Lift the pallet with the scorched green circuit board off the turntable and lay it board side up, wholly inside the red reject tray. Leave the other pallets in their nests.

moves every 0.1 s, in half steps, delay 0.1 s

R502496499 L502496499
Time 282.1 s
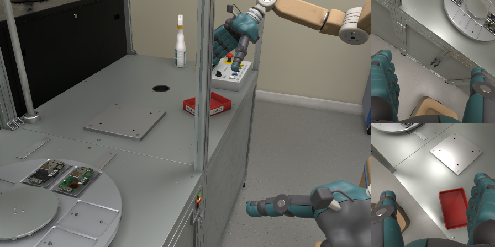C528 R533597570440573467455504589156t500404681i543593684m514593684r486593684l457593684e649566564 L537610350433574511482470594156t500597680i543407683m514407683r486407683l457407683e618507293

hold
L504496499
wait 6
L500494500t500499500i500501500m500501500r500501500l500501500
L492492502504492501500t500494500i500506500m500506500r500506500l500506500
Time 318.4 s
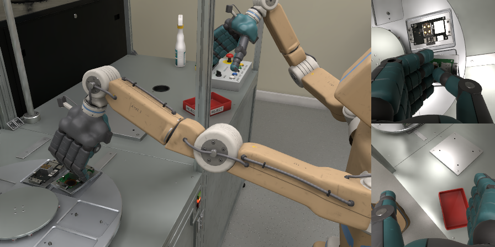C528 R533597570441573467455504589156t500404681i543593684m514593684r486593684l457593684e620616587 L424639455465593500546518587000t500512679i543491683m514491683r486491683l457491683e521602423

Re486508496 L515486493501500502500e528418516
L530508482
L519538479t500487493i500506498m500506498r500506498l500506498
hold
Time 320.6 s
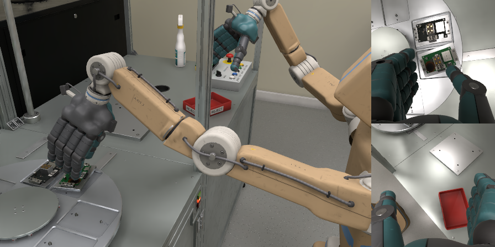C528 R533597570440573467455504589156t500404681i543593684m514593684r486593684l457593684e621615588 L428630454464593500545518587087t500553690i543440691m514440691r486440691l457440691e520603421

Lt500522493i500480494m500480494r500480494l500480494
Lt500515495
L509498495500502500500t500507496i500495497m500495497r500495497l500495497
L507498496497510503500t500497498i500506499m500506499r500506499l500506499
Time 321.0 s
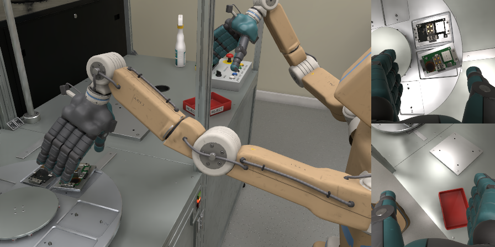C528 R533597570440573467455504589156t500404681i543593684m514593684r486593684l457593684e621615588 L428630454464593500545518587152t500589683i543411685m514411685r486411685l457411685e520603421

L505498496491522505500t500491499i500511500m500511500r500511500l500511500
L504500501482542508500t500491499i500511500m500511500r500511500l500511500
L503496503473558513500t500491499i500511500m500511500r500511500l500511500
L502496506465570515500t500491499i500510500m500510500r500510500l500510500
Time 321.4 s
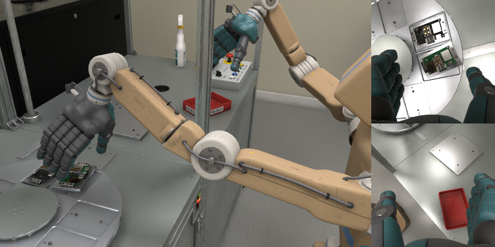C528 R533597570441573467455504589156t500404681i543593684m514593684r486593684l457593684e621615587 L427630454461592500559525577140t500585682i543419684m514419684r486419684l457419684e519607421

L499496504459576515500t500490499i500510499m500510499r500510499l500510499
L498496507454580515500t500490499i500510499m500510499r500510499l500510499
L498498507452580515500t500490500i500511500m500511500r500511500l500511500
L500500506452576515500t500489500i500512500m500512500r500512500l500512500
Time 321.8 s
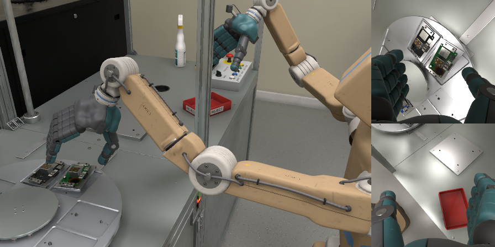C528 R533597570441573467455504589156t500404681i543593684m514593684r486593684l457593684e621615587 L426629456450587499584549523118t500575681i543431684m514431684r486431684l457431684e518617421

L499502504450574516500t500489500i500512500m500512500r500512500l500512500
L497502505447574517500t500489500i500512500m500512500r500512500l500512500
L498502507446572515500t500489500i500512500m500512500r500512500l500512500
L498504507446568515500t500489500i500505500m500505500r500505500l500505500
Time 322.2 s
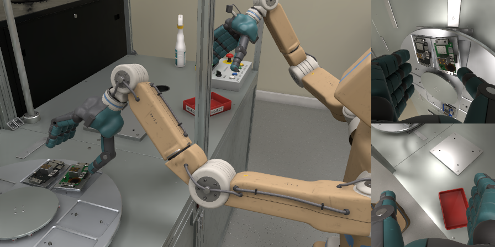C528 R533597570441573467455504589156t500404681i543593684m514593684r486593684l457593684e621615587 L425630458440580500571554456094t500564681i543445683m514445683r486445683l457445683e519627420

L499504504446562515500t500489500i500505500m500505500r500505500l500505500
L499506504450556514500t500498500i500501500m500501500r500501500l500501500
L499504504456548512500t500492499i500506499m500506499r500506499l500506499
L499502503465538509500t500497500i500502500m500502500r500502500l500502500
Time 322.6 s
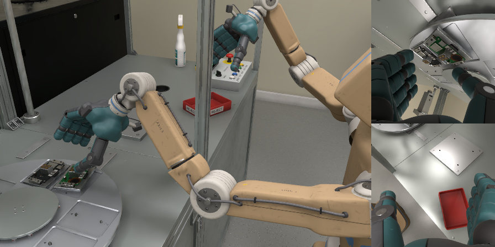C528 R533597570441573467455504589156t500404681i543593684m514593684r486593684l457593684e621615587 L425631460432573501534533412077t500554681i543452684m514452684r486452684l457452684e520635420

L500500500473528509500t500495500i500502500m500502500r500502500l500502500
L501498497485516505500t500494499i500503500m500503500r500503500l500503500
Lt500487499i500506500m500506500r500506500l500506500
L501498497t500499500i500499500m500499500r500499500l500499500
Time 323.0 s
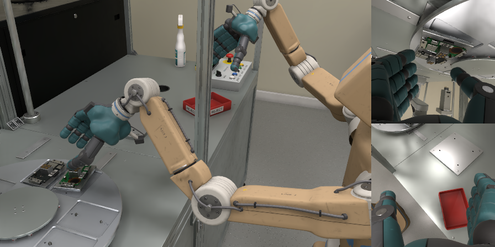C528 R533597570441573467455504589156t500404681i543593684m514593684r486593684l457593684e621615587 L424632461428569502511514402070t500550680i543454683m514454683r486454683l457454683e521639420

Li500498500m500498500r500498500l500498500
hold
hold
L501498497
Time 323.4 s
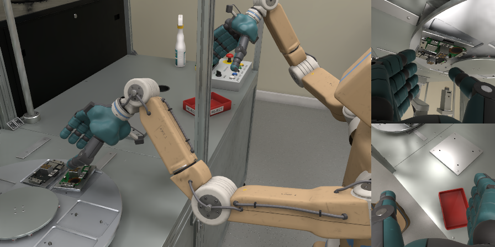C528 R533597570440573467455504589156t500404681i543593684m514593684r486593684l457593684e621615587 L424632461428570502511514402068t500548680i543455683m514455683r486455683l457455683e521639420

R503498497
Re491504497 Le506492504
Re495500497 L503498497e508488504
Re497498497 Le509486503
Re497500497 Le509486503
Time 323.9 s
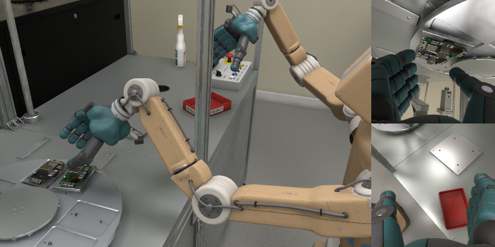C528 R533597570441573467455504589156t500404681i543593684m514593684r486593684l457593684e622615588 L424632461428569502511514402069t500549680i543454683m514454683r486454683l457454683e521638420

R501500497e499498496 L501500497e511484503
Re501496497 Le513482502
Re503494497 Le513478502
Re503492497 Le515478501
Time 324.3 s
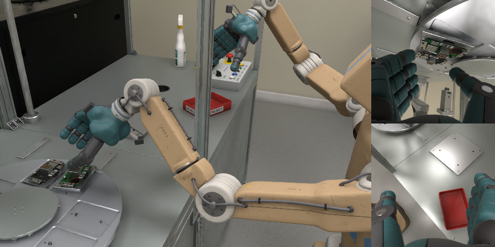C528 R533598570441573467455504589156t500404681i543593684m514593684r486593684l457593684e625612588 L424632461428569502511514402069t500549680i543454683m514454683r486454683l457454683e523636419

Re503492495 Le515476501
Re503492495 Le515474501
Re503492495 Le516472503
Re503492495 Le515470501
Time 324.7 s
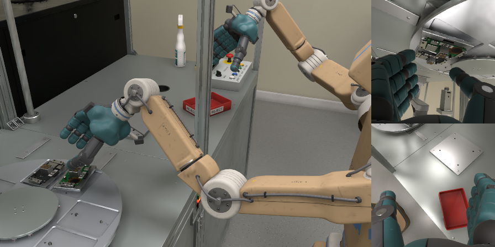C528 R533598570441573467455504589156t500404681i543593684m514593684r486593684l457593684e630609588 L424632461428569502511514402069t500549680i543454683m514454683r486454683l457454683e526632419

Re502492493 Le515470501
Re502492493 Le515470501
Re500492494 Le516468503
Re499492492 Le514466504
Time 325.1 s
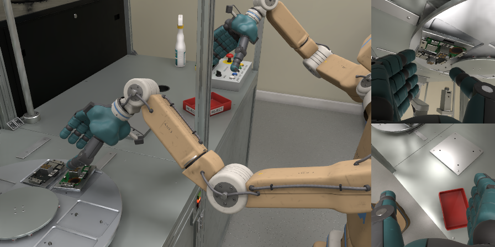C528 R533598570441573466455504589156t500404681i543593684m514593684r486593684l457593684e634605587 L424632461428570502511514402069t500549680i543454683m514454683r486454683l457454683e530627418

Re499492492 Le514466504
Re499492492 Le514464504
Re497492490 Le514462504
R504496499e497492490 Le512460505
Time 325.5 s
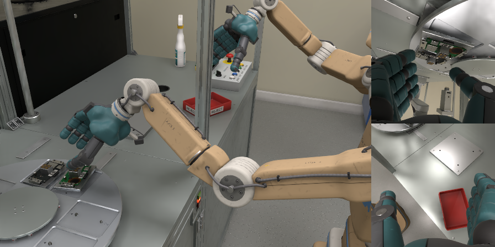C528 R533598570441573466455504589156t500404681i543593684m514593684r486593684l457593684e637601586 L424633461428570502512514402069t500549680i543454683m514454683r486454683l457454683e533622417

Re497492490 Le512462505
Re496492489 Le510460505
R503494497e494492489 Le510458505
Re494492489 L504496499e510458505
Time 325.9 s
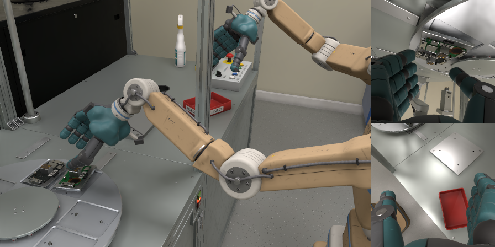C528 R533598570441573466455504589156t500404681i543593684m514593684r486593684l457593684e640597585 L424632461428570502512514402069t500549680i543454683m514454683r486454683l457454683e536616417

Re494494487 Le508458506
Re492494488 L503496497e506458506
Re490496488 Le504462505
Re488500489 L503496495e502466506
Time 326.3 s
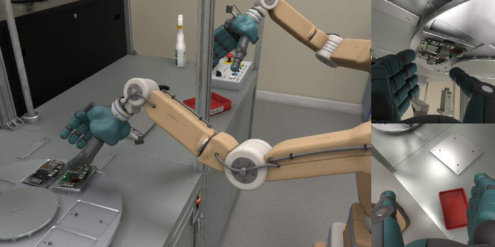C528 R533598570440573467455504589156t500404681i543593684m514593684r486593684l457593684e643593584 L424632461428570502512514402069t500549680i543454683m514454683r486454683l457454683e539609417

R503494497e489500491 Le500470506
Re487500492 Le500472506
L504494499
Re485504492 Le498476507
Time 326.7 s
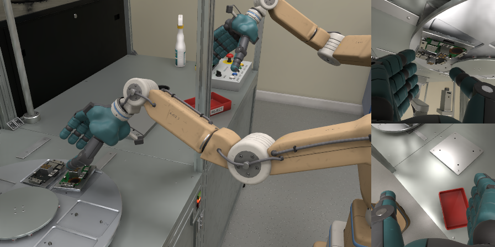C528 R533598570441573467455504589156t500404681i543593684m514593684r486593684l457593684e644591583 L424632461428570502511514402069t500549680i543454683m514454683r486454683l457454683e540605417

L503494497
hold
hold
hold
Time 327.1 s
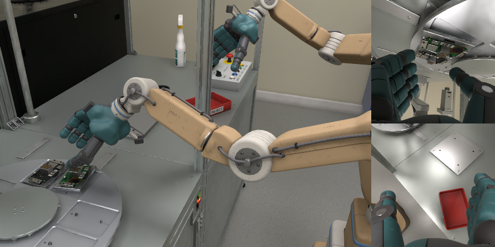C528 R533598570440573467455504589156t500404681i543593684m514593684r486593684l457593684e644591582 L424632461428570502511514402069t500549680i543454683m514454683r486454683l457454683e541604417

hold
L501502497
L499510498
L496516499
L496518499498498501500
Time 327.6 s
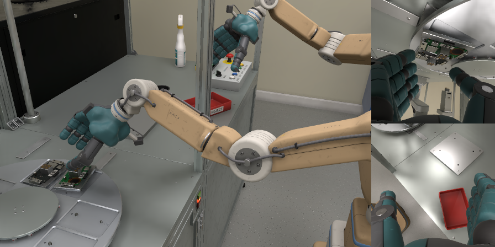C528 R533598570440573467455504589156t500404681i543593684m514593684r486593684l457593684e644591582 L424634461428570502511514402069t500549680i543454683m514454683r486454683l457454683e540604417

L496518499
L497516499
L499516496501500502500
L503514495
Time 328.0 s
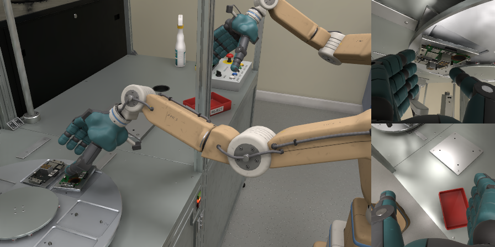C528 R533598570440573467455504589156t500404681i543593684m514593684r486593684l457593684e644591582 L422638462428569500512513402069t500549680i543454683m514454683r486454683l457454683e540602418

L505512496
L506506498
L505502503
L506496504
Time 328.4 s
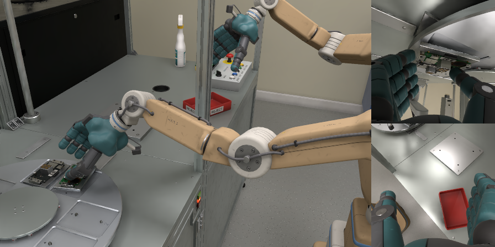C528 R533598570440573467455504589156t500404681i543593684m514593684r486593684l457593684e644591582 L422642462428569500512513402069t500549680i543454683m514454683r486454683l457454683e541603418

L507494508
L507496508498500501500
L507498510496500501500
L508498512492500502500
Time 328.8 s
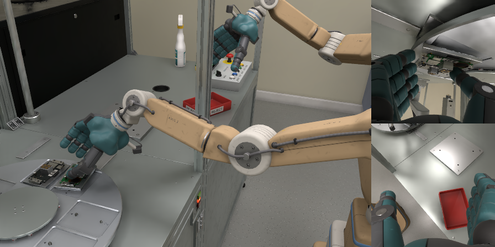C528 R533598570441573467455504589156t500404681i543593684m514593684r486593684l457593684e644590582 L422642464428569500512513402069t500549680i543454683m514454683r486454683l457454683e541602420

L508500512492500502500
L509498508492500502500
hold
hold
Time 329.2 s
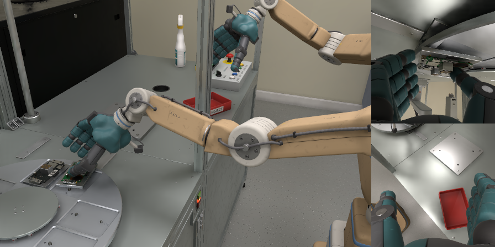C528 R533598570440573467455504589156t500404681i543593684m514593684r486593684l457593684e644591582 L422643467427568496512507401069t500550680i543454683m514454683r486454683l457454683e541599424

L505496496
L505496496
hold
Lt500499500
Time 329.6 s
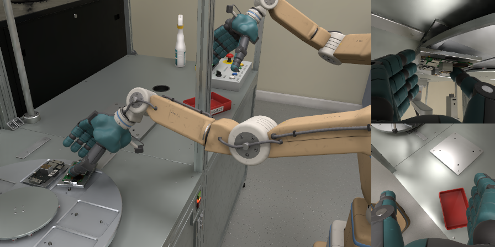C528 R533598570440573467455504589156t500404681i543593684m514593684r486593684l457593684e644591582 L422643467426568496512507401069t500550680i543454683m514454683r486454683l457454683e541598424

hold
L504496494500498500500t500499500i500505500m500505500r500505500l500505500
L504496492500494500500t500500499i500511500m500511500r500511500l500511500
L504494492498492501500t500498500i500501500m500501500r500501500l500501500
Lt500493500i500501500m500501500r500501500l500501500
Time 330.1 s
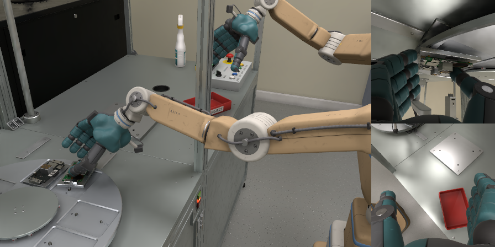C528 R533598570440573467455504589156t500404681i543593684m514593684r486593684l457593684e644590582 L422643467427568493515507401063t500549680i543460683m514460683r486460683l457460683e541597425

L506494492500496500500t500493500
Lt500493500
Lt500493499i500502500m500502500r500502500l500502500
Lt500493499i500503500m500503500r500503500l500503500
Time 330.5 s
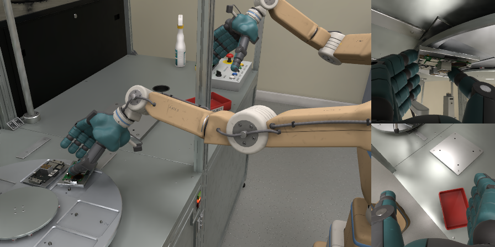C528 R533598570440573467455504589156t500404681i543593684m514593684r486593684l457593684e644591582 L421643467427568491518506402060t500545680i543459683m514459683r486459683l457459683e540593427

Li500504500
Lm500503500r500503500l500503500
Li500504499
Lt500494499
hold
L510494493
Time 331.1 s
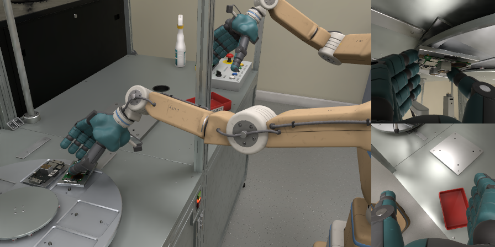C528 R533598570441573467455504589156t500404681i543593684m514593684r486593684l457593684e644591582 L421643467427568491518506402058t500543680i543460684m514460684r486460684l457460684e540593427

hold
L510494493
hold
hold
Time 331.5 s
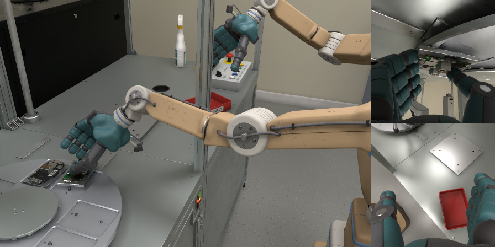C528 R533598570441573467455504589156t500404681i543593684m514593684r486593684l457593684e644590582 L422643467427568491518506402057t500543680i543460684m514460684r486460684l457460684e540594427

Lt500493499i500504499m500504499r500504499l500504499
Lt500488498i500506499m500506499r500506499l500506499
Lt500486498i500507499
Li500507499m500506499r500506499l500506499
Lt500486497
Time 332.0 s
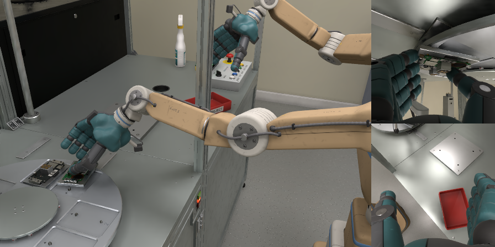C528 R533598570441573467455504589156t500404681i543593684m514593684r486593684l457593684e644590582 L422643467427568491518506402056t500542680i543461683m514461683r486461683l457461683e541594427

L508490493
L508488493
L506482494
L507478496
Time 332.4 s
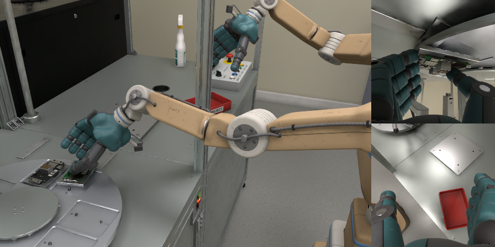C528 R533598570441573467455504589156t500404681i543593684m514593684r486593684l457593684e644590582 L422642467427568491518506402056t500542680i543461683m514461683r486461683l457461683e541595426

L507476496
L508474493
hold
hold
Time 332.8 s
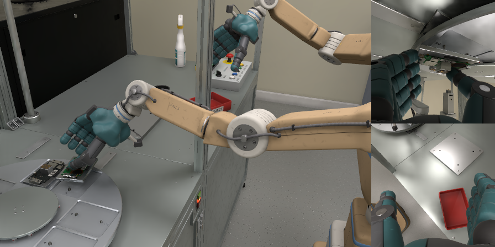C528 R533598570441573467455504589156t500404681i543593684m514593684r486593684l457593684e644590582 L422638467427567491518506402056t500542680i543461683m514461683r486461683l457461683e540595426

L507496496
hold
hold
L515492501500508500500
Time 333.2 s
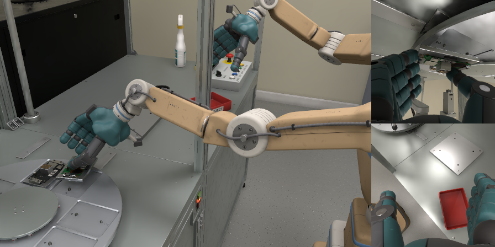C528 R533598570441573467455504589156t500404681i543593684m514593684r486593684l457593684e644590582 L422638467427568491518506402056t500542680i543461683m514461683r486461683l457461683e540594426

L526492509501516502500t500488498i500506499
L540494521503526501500t500489498m500505499r500505499l500505499
L550494530503536501500t500490498i500505499
L564494543504548501500
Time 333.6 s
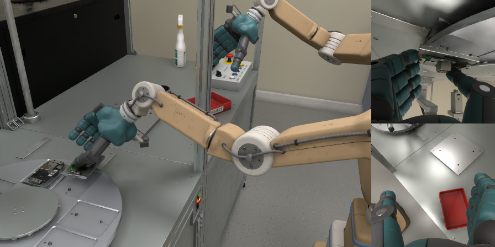C528 R533598570441573467455504589156t500404681i543593684m514593684r486593684l457593684e644590582 L428638471426567503503508400056t500542680i543461683m514461683r486461683l457461683e544604423

L575498550504558499500
L580498554506564498500
L578500555506568498500
L579504557506568498500
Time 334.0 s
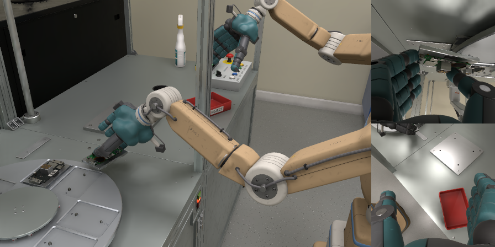C528 R533598570441573467455504589156t500404681i543593684m514593684r486593684l457593684e644590582 L444638483435567536461511409056t500542680i543461683m514461683r486461683l457461683e551619416

L578508555505568496500
L578512555503568497500t500491498
L576514555503568497500
L574516554503568497500
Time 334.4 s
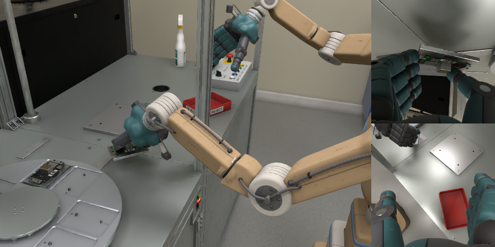C528 R533598570441573467455504589156t500404681i543593684m514593684r486593684l457593684e644591582 L461641495462567564422514439056t500542680i543461683m514461683r486461683l457461683e552623411

L571514553501566497500
L566514548499560498500
L560512544500554500500
L551510534502538499500
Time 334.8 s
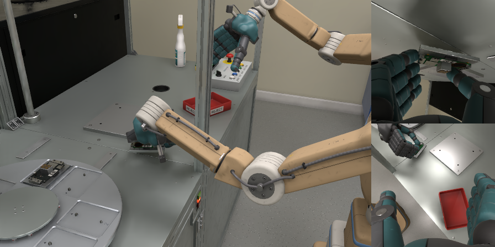C528 R533598570440573467455504589156t500404681i543593684m514593684r486593684l457593684e644591582 L474645506492567574404515475056t500543680i543461683m514461683r486461683l457461683e548617414

L540508527502524499500
R503494497 L529508520
L521506512
L511508503
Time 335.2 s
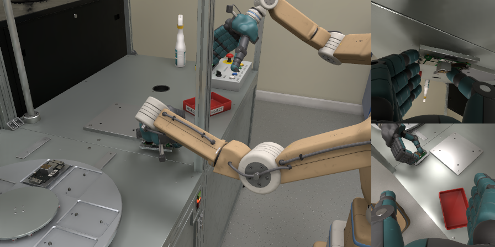C528 R533597570440573467455504589156t500404681i543593684m514593684r486593684l457593684e644590582 L483648513507566575401515495056t500543680i543461683m514461683r486461683l457461683e547613418

L504504499500500500500
L501502497
L503500497
hold
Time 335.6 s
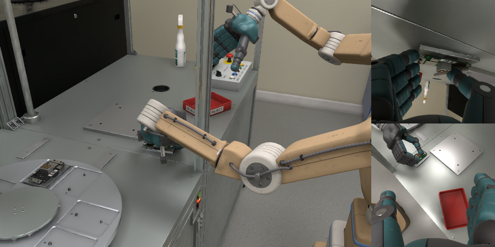C528 R533597570441573467455504589156t500404681i543593684m514593684r486593684l457593684e644590582 L483650514507566575401515495056t500543680i543461683m514461683r486461683l457461683e548614419

hold
L503496497
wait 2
L503496497499500498500
L501498497499500496500
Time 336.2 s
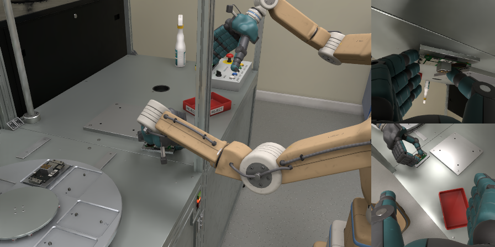C528 R533597570440573467455504589156t500404681i543593684m514593684r486593684l457593684e644590582 L483650514507566575401516495056t500543680i543461683m514461683r486461683l457461683e548614419

L501498496499500496500
L501498496499500496500
hold
Li500505500
